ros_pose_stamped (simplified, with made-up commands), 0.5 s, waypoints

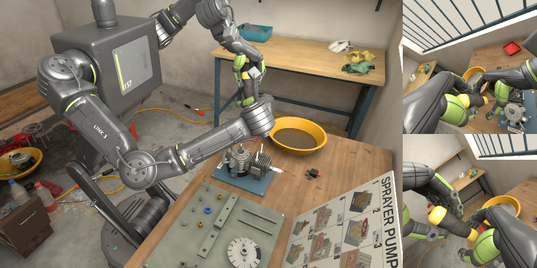R 449 83 1077, -74 54 -41, 62 78 -9, 46, tips 15 17 125, 24 77 125, 6 77 125, -10 40 66, -21 39 60. L 444 77 1142, -2 0 -100, -80 -60 2, 24, tips 15 -33 123, 21 -71 125, 4 -74 125, -13 -68 122, -27 -69 109. Base. Camera 645 -598 1476, -37 71 -60, 89 45 -2
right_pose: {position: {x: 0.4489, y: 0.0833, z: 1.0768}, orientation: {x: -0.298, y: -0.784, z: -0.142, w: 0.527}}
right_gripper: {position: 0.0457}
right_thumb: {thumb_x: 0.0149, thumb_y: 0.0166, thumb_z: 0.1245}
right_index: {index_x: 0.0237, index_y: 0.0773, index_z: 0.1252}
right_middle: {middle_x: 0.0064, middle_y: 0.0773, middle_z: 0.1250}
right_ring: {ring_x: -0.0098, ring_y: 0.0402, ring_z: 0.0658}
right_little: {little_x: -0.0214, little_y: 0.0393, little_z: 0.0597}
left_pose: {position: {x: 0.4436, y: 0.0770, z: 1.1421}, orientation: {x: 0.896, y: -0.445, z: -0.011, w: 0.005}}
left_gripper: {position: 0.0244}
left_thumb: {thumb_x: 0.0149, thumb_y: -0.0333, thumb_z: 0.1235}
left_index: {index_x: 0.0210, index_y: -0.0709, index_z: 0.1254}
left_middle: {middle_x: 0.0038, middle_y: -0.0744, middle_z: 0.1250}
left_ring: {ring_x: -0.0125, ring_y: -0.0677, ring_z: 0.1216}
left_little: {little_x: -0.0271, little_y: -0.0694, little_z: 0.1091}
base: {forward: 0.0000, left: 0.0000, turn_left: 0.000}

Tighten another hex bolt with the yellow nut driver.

right_pose: {position: {x: 0.4591, y: 0.0803, z: 1.0824}, orientation: {x: -0.226, y: -0.748, z: -0.210, w: 0.588}}
right_index: {index_x: 0.0242, index_y: 0.0774, index_z: 0.1254}
right_middle: {middle_x: 0.0064, middle_y: 0.0777, middle_z: 0.1249}
right_ring: {ring_x: -0.0099, ring_y: 0.0401, ring_z: 0.0657}
right_little: {little_x: -0.0212, little_y: 0.0393, little_z: 0.0598}
left_pose: {position: {x: 0.4435, y: 0.0772, z: 1.1424}, orientation: {x: 0.896, y: -0.445, z: -0.010, w: 0.005}}
left_gripper: {position: 0.0097}
left_thumb: {thumb_x: 0.0165, thumb_y: -0.0534, thumb_z: 0.1164}
left_index: {index_x: 0.0203, index_y: -0.0550, index_z: 0.1213}
left_middle: {middle_x: 0.0042, middle_y: -0.0684, middle_z: 0.1238}
left_ring: {ring_x: -0.0125, ring_y: -0.0681, ring_z: 0.1216}
left_little: {little_x: -0.0275, little_y: -0.0698, little_z: 0.1091}
